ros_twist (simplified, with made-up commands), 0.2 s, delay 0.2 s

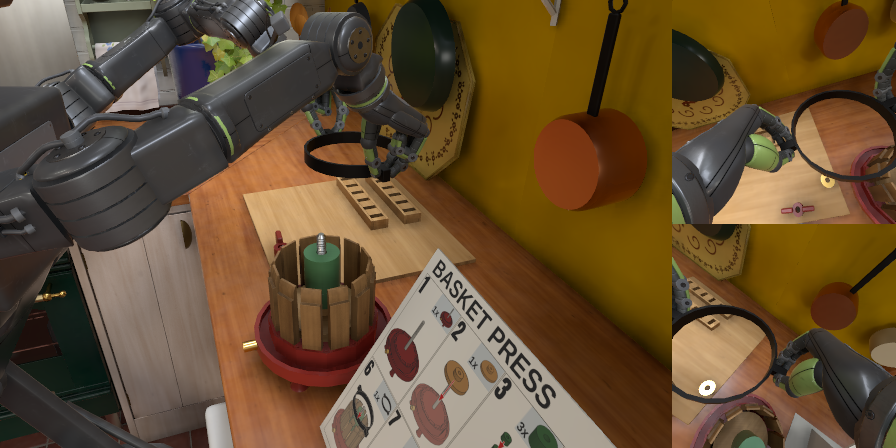R 621 24 1195, -9 13 -99, 89 46 -2, 9, tips 15 34 124, 23 58 126, 7 58 126, -10 43 56, -22 42 51. L 535 191 1189, 16 -32 -93, -89 -46 1, 9, tips 15 -36 124, 24 -59 126, 6 -60 125, -10 -43 56, -22 -42 51. Base. Camera 554 -657 1502, -1 86 -51, 100 0 -1

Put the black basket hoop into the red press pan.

right_twist: {linear: {x: -0.011, y: -0.028, z: 0.003}, angular: {x: 0.02, y: -0.01, z: 0.00}}
right_gripper: {position: 0.000}
right_thumb: {thumb_x: 0.000, thumb_y: 0.000, thumb_z: 0.000}
right_index: {index_x: 0.000, index_y: 0.000, index_z: 0.000}
right_middle: {middle_x: 0.000, middle_y: 0.000, middle_z: 0.000}
right_ring: {ring_x: 0.000, ring_y: 0.000, ring_z: 0.000}
right_little: {little_x: 0.000, little_y: 0.000, little_z: 0.000}
left_twist: {linear: {x: -0.011, y: -0.028, z: 0.008}, angular: {x: 0.01, y: -0.01, z: 0.00}}
left_gripper: {position: 0.000}
left_thumb: {thumb_x: 0.000, thumb_y: 0.000, thumb_z: 0.000}
left_index: {index_x: 0.000, index_y: 0.000, index_z: 0.000}
left_middle: {middle_x: 0.000, middle_y: 0.000, middle_z: 0.000}
left_ring: {ring_x: 0.000, ring_y: 0.000, ring_z: 0.000}
left_little: {little_x: 0.000, little_y: 0.000, little_z: 0.000}
cmd_vel: {linear: {x: -0.104, y: -0.163}, angular: {z: -0.29}}
